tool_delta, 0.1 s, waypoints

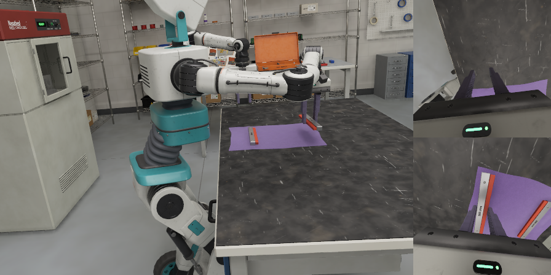R 371 391 1302, 1 98 17, -100 1 -3, 33. L 150 363 1628, 0 100 0, 100 0 -8, 44. Base. Camera 606, -3 31 95, 100 9 0

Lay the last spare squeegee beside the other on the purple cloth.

R482557507500500504490 L501500500500499500500 B499500500
